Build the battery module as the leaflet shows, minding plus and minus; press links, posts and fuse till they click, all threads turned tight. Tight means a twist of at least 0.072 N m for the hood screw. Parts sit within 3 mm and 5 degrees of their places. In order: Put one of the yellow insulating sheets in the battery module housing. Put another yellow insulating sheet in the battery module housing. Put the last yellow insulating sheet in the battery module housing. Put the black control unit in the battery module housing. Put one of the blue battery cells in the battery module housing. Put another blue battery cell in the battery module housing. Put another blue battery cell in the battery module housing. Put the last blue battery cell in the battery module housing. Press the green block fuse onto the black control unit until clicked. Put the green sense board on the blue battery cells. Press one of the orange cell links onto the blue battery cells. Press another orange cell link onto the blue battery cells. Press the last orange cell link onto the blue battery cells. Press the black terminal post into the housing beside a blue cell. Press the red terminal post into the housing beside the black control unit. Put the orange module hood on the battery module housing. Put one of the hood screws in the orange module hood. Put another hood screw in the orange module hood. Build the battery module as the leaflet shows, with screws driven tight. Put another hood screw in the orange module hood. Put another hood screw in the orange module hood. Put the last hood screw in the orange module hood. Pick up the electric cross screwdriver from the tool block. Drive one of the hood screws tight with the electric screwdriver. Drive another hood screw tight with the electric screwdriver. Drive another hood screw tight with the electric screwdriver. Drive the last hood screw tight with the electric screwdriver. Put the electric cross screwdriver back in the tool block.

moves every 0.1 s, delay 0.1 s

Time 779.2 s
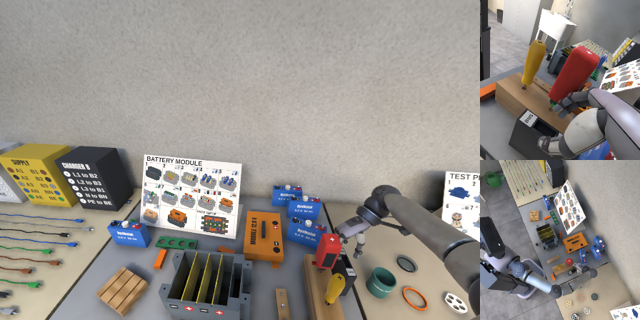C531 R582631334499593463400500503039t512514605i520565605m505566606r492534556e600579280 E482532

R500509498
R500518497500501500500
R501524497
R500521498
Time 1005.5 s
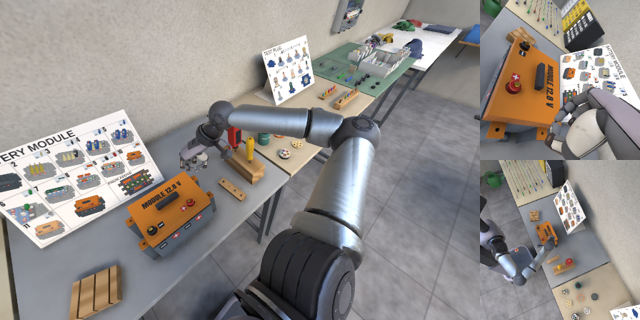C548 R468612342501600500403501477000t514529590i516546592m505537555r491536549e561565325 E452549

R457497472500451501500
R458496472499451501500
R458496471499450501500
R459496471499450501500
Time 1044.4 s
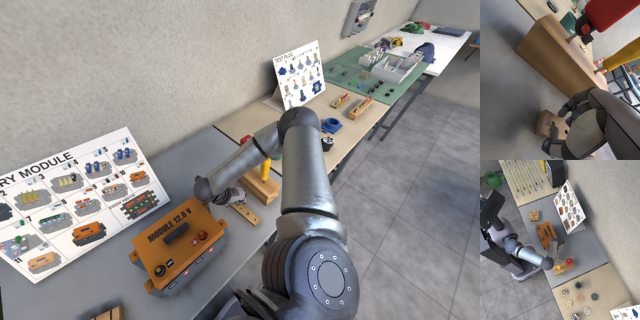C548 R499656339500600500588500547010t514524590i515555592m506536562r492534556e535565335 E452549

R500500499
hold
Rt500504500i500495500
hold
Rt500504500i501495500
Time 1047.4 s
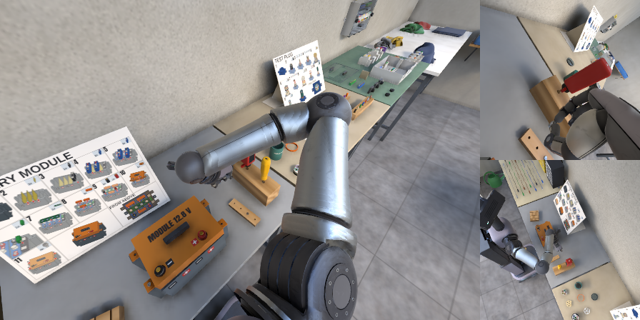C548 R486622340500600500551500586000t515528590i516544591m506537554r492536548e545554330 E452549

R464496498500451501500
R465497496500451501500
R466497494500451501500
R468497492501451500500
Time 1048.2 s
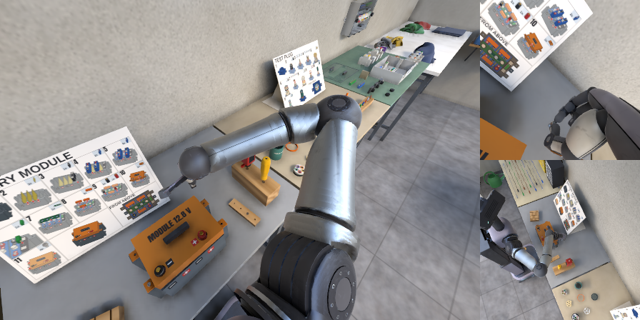C548 R464619337501600500443500582000t515528590i516544591m506537554r492536548e550556329 E452549

R475497484500451501500
R475497482500451501500
R476496481500451501500
R478496480500451501500e481497505
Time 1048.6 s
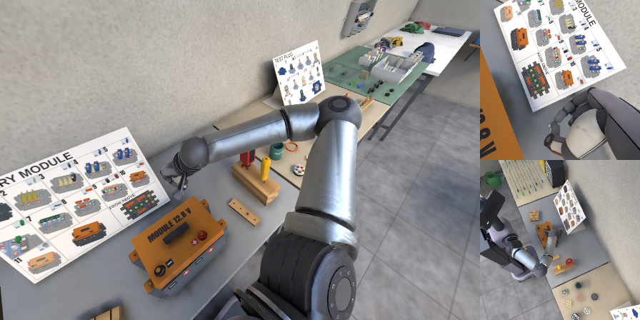C548 R456618333500600500411500545000t515528590i516544591m506537554r492536548e549555329 E452549

R479496479500451501500e478502507
R480496477500451501500e474505508
R481497475500451501500e469508509
R482496473500450501500e465510509
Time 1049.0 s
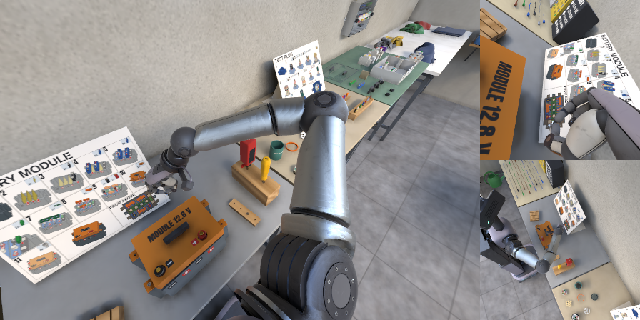C548 R448617326501600500401501483000t515528590i516544591m506537554r492536548e542554331 E452549

R483497471500450501500
R484496470500450501500
R485497469500451501500
R486496468500451501500
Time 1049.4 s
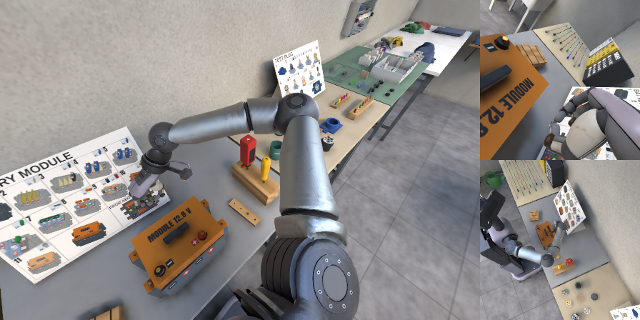C548 R443616318501600500422501438000t515528590i516544591m506537554r492536548e529557334 E452549

R488497467500451500500
R489497466500451500500
R489497465500451500500e449506490
R490497463500451500500
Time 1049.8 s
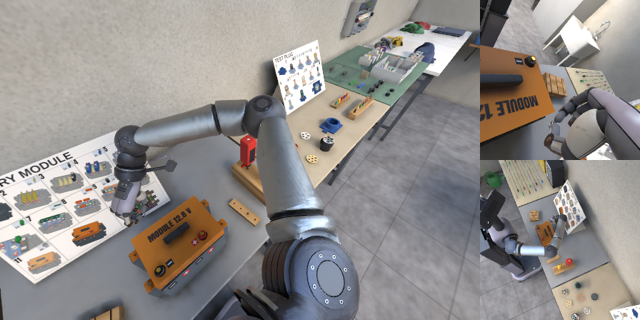C548 R438616308500600500468500405000t515528590i516544591m506537554r492536548e513558333 E452549

R491500463500451500500
R492511464500454500500
R493524468500460500500
R496534477500472500500
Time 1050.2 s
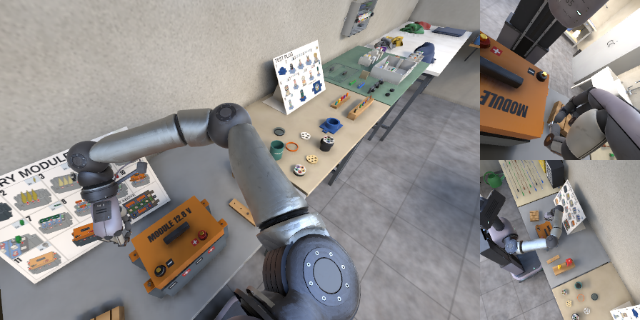C548 R435616294500600500531500405000t515528590i516544591m506537554r492536548e496560328 E452549

R498534487500484500500
R500524495
R500512498
hold
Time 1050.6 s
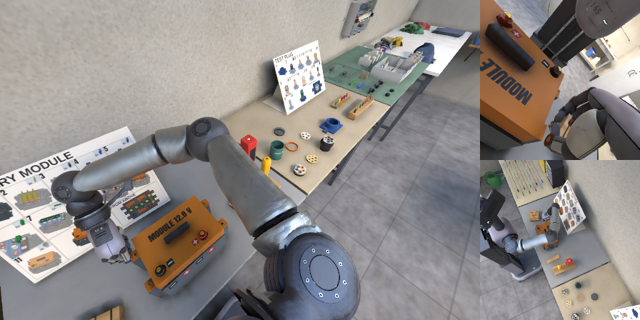C548 R434626289501600500554500416000t515528590i516544591m506537554r492536548e487564324 E452549

hold
hold
R500500499
R500502499501500500500
R500504498503500500500
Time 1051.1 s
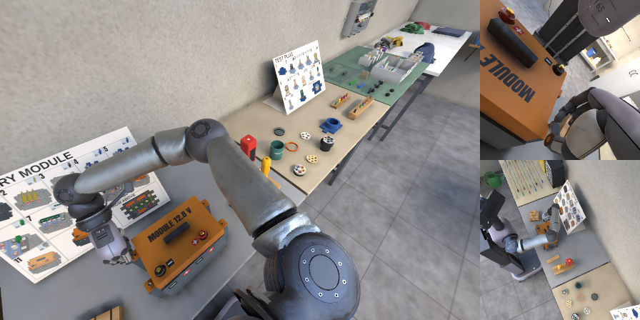C548 R434628289500600500554500416000t515528590i516544591m506537554r492536548e487565324 E452549

R500505497504500500500
R500505497504500500500
R500505498504500500500
R501505498504500500500
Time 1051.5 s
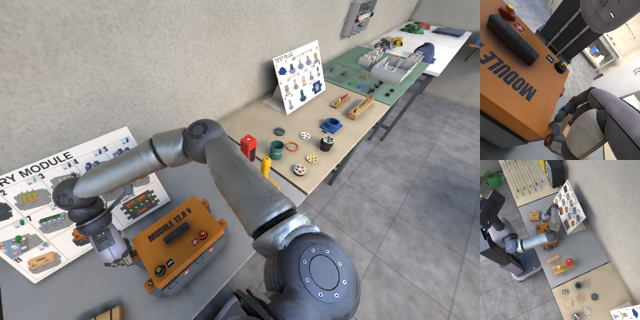C548 R433629288500600503555503416000t515528590i516544591m506537554r492536548e486565323 E452549

R501505498504500499500
R500505497504500499500
R500505498
R500504498
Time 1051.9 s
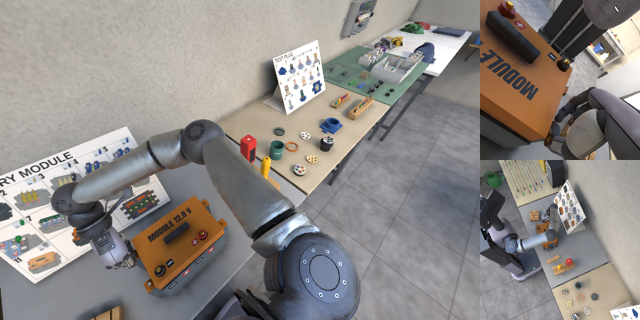C548 R434631288501600508555506416000t515528590i516544591m506537554r492536548e485564322 E452549

R500503499
R500502499
R500502499
R500503499
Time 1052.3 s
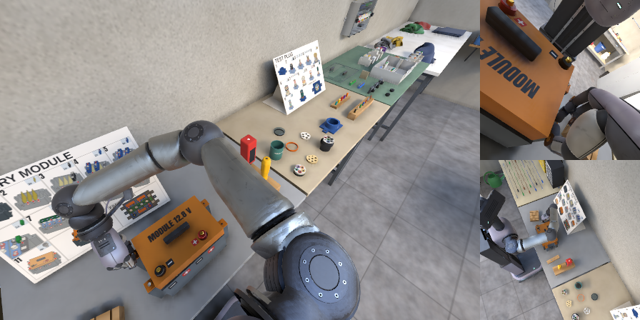C548 R434632288501600509555507416000t515528590i516544591m506537554r492536548e484565322 E452549

hold
R500502499
R500502499
hold
hold
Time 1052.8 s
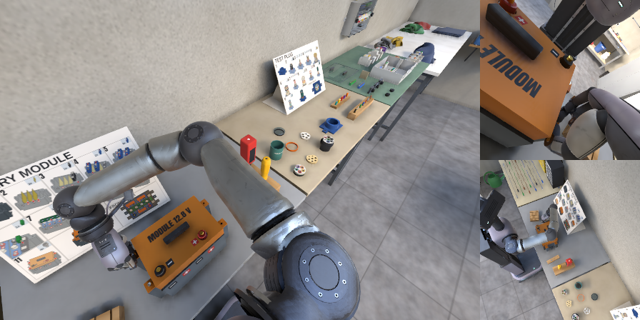C548 R433633288501600509555507416000t515528590i516544591m506537554r492536548e484565322 E452549

R500500499
Rt499505498
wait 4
Rt500504498i500497499
Rt500502499i500499499
Rt500499500i500501500
Rt500498500i500502500
Rt500496500i500503500
R500499499t500494500i499507500m500500501r500500501
Rt500496500i499509500m500499504r500499504
Rt501499500m500500505r500498505
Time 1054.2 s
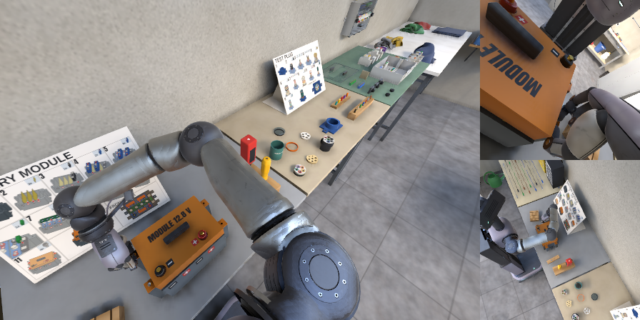C548 R434634288501600509555507416004t514525590i516547591m506537554r492536548e484565322 E452549

Rm499500505r500499505
Rt500501500m499500505
Rr500500502
hold
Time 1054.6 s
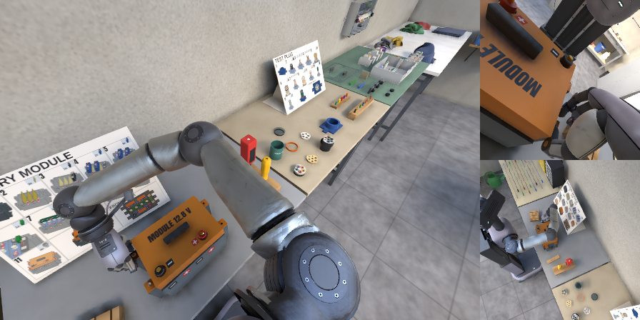C548 R433633288501600509555507416010t515523590i515555591m505537560r492534554e484565322 E452549

hold
R501491499499500500500
R501482500498500501500
R501471500496500501500
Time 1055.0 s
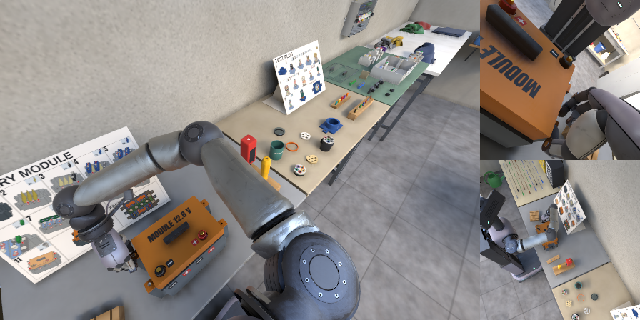C548 R434633288501600509555507416010t514523590i515555591m505536562r492534555e484565322 E452549

R500467500494500501500
R500469500494500501500
R500476500495500501500
R500486500
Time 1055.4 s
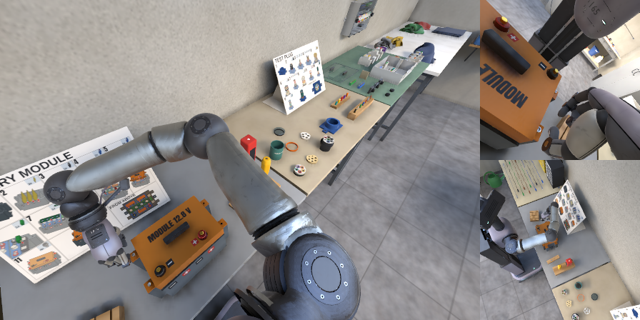C548 R434622288500600502554502416010t514523590i515555591m505536562r492534555e487561323 E452549

R500493499498500500500
hold
hold
hold
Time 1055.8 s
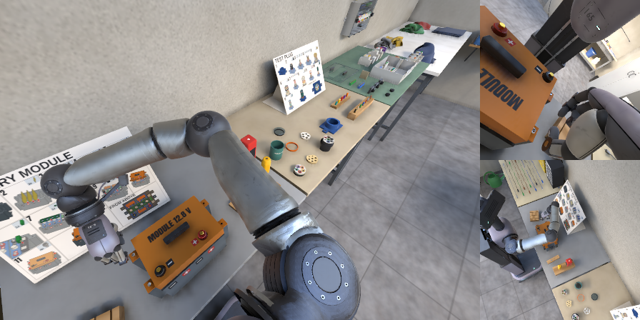C548 R434620288500600500554500416010t514523590i515555591m505536562r492534555e488560324 E452549

B499500500
B492503500
B478507500
R502499496 B462512499
B451516499
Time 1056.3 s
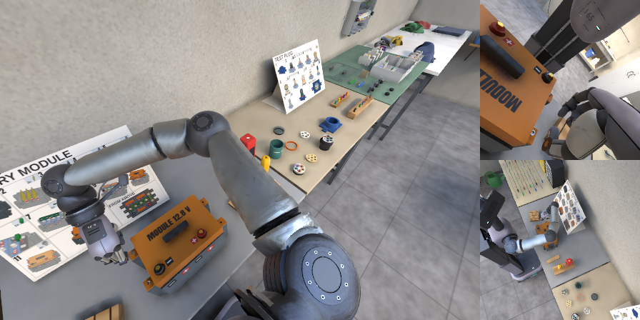C548 R434620287500600499554499416010t514523590i515555591m505536562r492534555e489560322 E452548

B446518499
B447517499
B453515499
B465511499
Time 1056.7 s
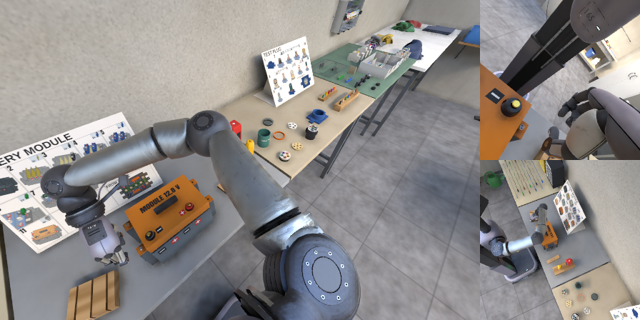C548 R434619288499600500555500416010t514523590i515555591m505536562r492534555e487560325 E452549

B480506500
hold
hold
hold
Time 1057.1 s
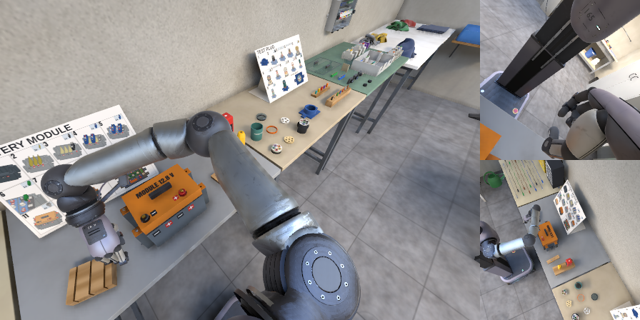C548 R433619289499600500554501416010t514523590i515555591m505536562r492534555e487560325 E452549

hold
hold
hold
hold
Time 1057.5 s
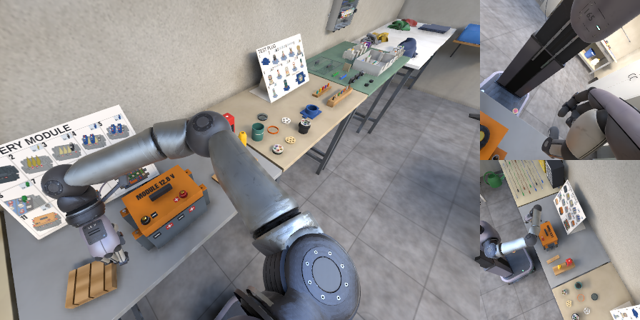C548 R434620288500600500554500416010t514523590i515555591m505536562r492534555e488560324 E452549

hold
R506499506500508500500
R512499514500517500500
R522498526500529500500
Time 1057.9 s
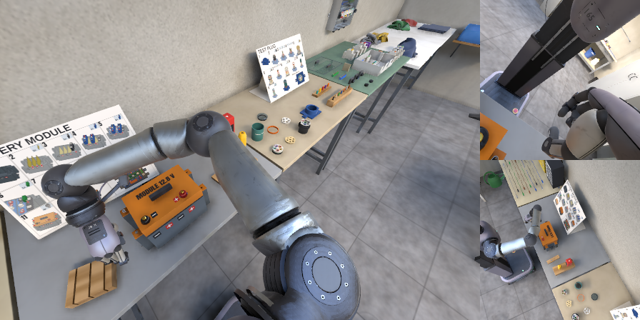C548 R434620288500600500554500416010t514523590i515555591m505536562r492534555e489560324 E452549

R528498535500537500500
R533498541500544500500
R535498543500547500500
R535498543500548500500e579503512
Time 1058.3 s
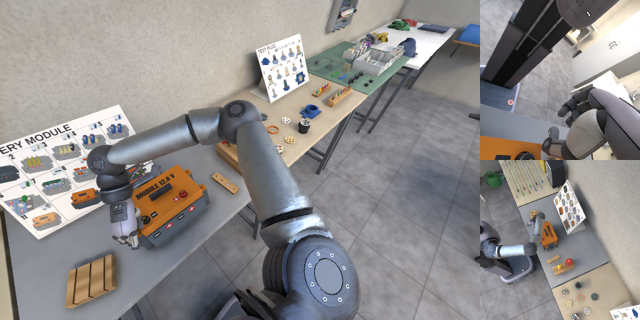C548 R442619299499600500517500401010t514523590i515555591m505536562r492534555e506559332 E452549

R535498543499548500500e578507505
R535498543499548500500e576510498
R535498543500548499500e573512492
R535498543500548499500
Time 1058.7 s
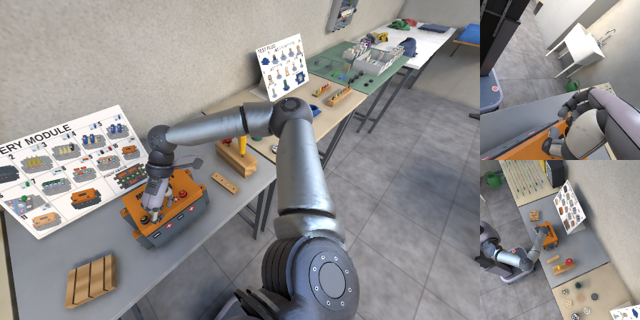C548 R454619314499600500461500408010t514523590i515555591m505536562r492534555e532560334 E452549

R534498543500548499500
R534498544500548500500
R534498544500547500500
R534499544500548500500
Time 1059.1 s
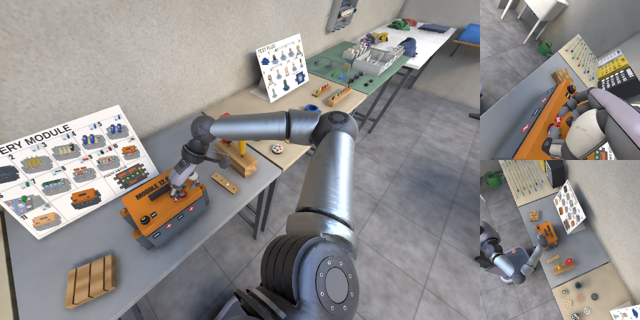C548 R466619329500600500418500443010t514523590i515555591m505536562r492534555e555566329 E452549

R534500544500548500500
R534505544500548500500
R534512544500548499500
R532528542500546499500
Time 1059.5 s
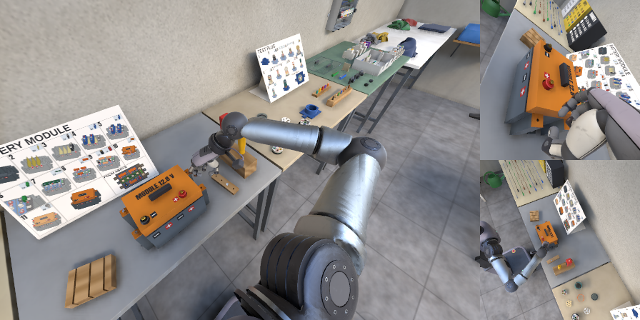C548 R476619343499600500401499488010t514523590i515555591m505536562r492534555e569576320 E452549

R529544538500542499500
R522559529500532500500
R515566520500522500500
R508561511500512500500
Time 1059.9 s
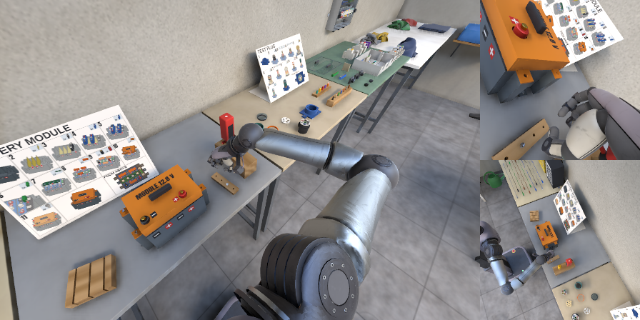C548 R487629357500600500408500539010t514523590i515555591m505536562r492534555e575582314 E452549

R504549505
R501530501501502500500
hold
hold
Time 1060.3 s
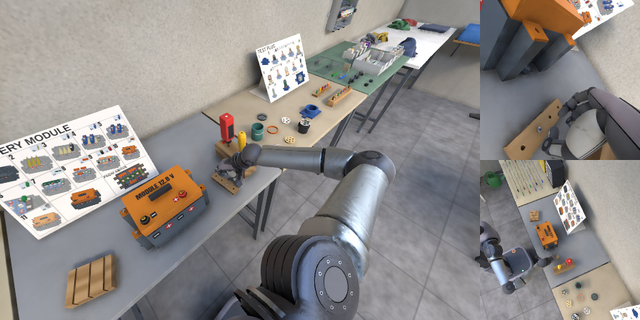C548 R490649361500600500415500552010t514523590i515555591m505536562r492534555e573581317 E452549

hold
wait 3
R498499499
hold
hold
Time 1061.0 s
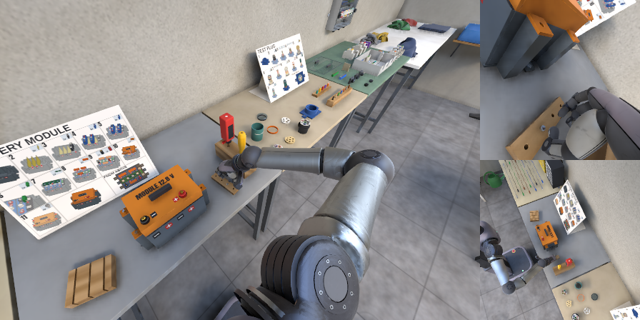C548 R490650361500600500415500553010t514523590i515555591m505536562r492534555e573581317 E452549

hold
R499500500
hold
hold
R500507499
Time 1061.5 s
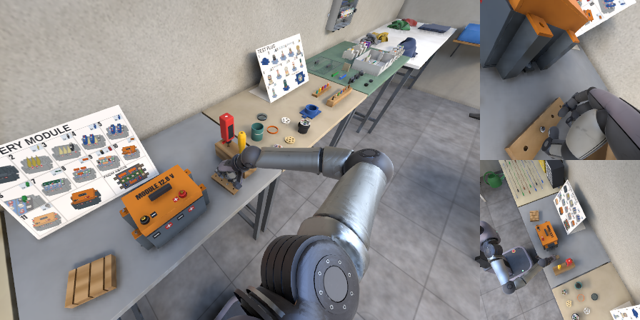C548 R490650361500600500415500552010t514523590i515555591m505536562r492534555e572580317 E452549

R500514499
R500519499
R500518499
R500512499500500499500
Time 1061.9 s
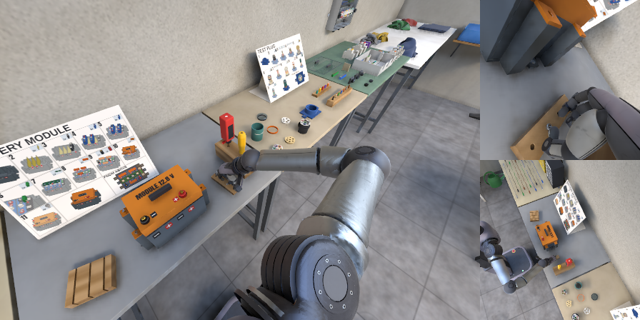C548 R490655361500600500415500552010t514523590i515555591m505536562r492534555e571579318 E452549

hold
hold
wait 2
Rt500505500i500496500
hold
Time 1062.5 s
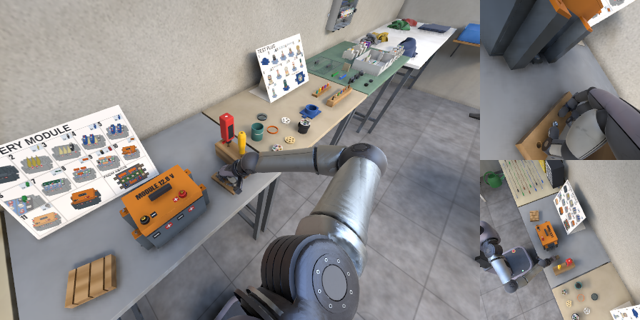C548 R491657361501600500415500552010t514523590i515555591m505536562r492534555e570579320 E452549

Ri500495500
Ri500495500
Ri500495500
Rt500497500i500495500
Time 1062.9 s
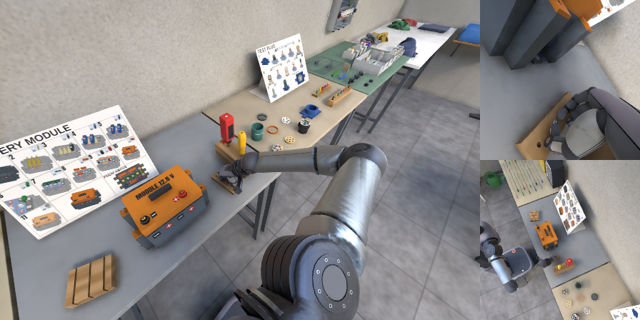C548 R490657361501600500415500552003t514528590i515551592m505536562r492534555e570579320 E452549

Rt500496500i500495500
Ri500495500
Rt500501500i500499499
Rt501504499i501498498m500500499r500500499
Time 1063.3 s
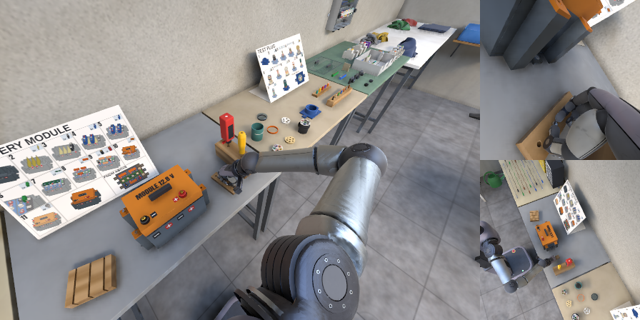C548 R490657361500600500415500552003t514525590i516545592m505536562r492534555e570579320 E452549

Rt501506499i501498498m500500497r500500497
Ri501497499
R500500499i500497499m500500497
Rm500500497r500500498
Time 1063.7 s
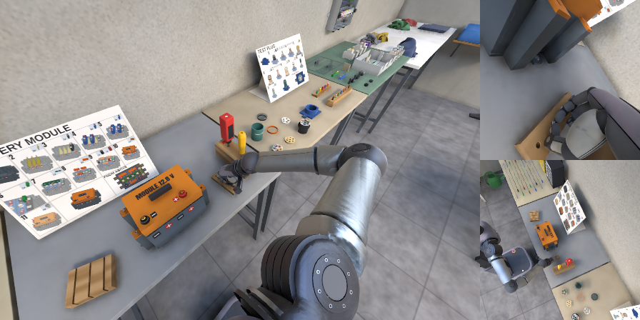C548 R490657361500600500415500552000t515528590i516545591m505536559r492534553e570579320 E452549

Rr500500498
Rm500500497r500500498
hold
Rr500501498
R499499499m500501499
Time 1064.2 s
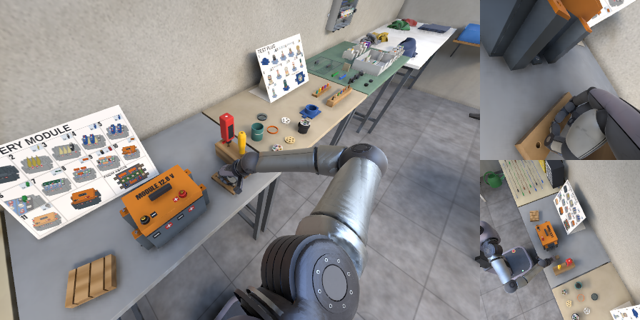C548 R491657361500600500415500552000t515528590i516545591m505536555r492534550e570579320 E452549

R499487499500501500500
R496472499
R485453499500503500500t500505498i501495498r500501499
R471442498500506500500
